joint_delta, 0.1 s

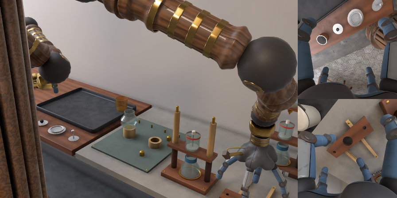R joints 102 74 -128 92 69 -55 16, 358 -685 859, 0 0 -100, 98 -22 0, 90, tips 0 -55 179, 114 0 177, 0 55 179, -114 0 177. L joints -54 43 94 112 -44 -103 36, 560 332 995, 0 0 -100, 0 -100 0, 195, tips 0 110 179, 110 0 179, 0 -110 179, -110 0 179. Torso joints 565. Base. Camera -626 -664 1592, 86 31 -41, 35 -94 2

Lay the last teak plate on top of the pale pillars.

R493469491463482518518499t500500500i500500499m500500500r500500499 L500500501500501501500500 B500500500
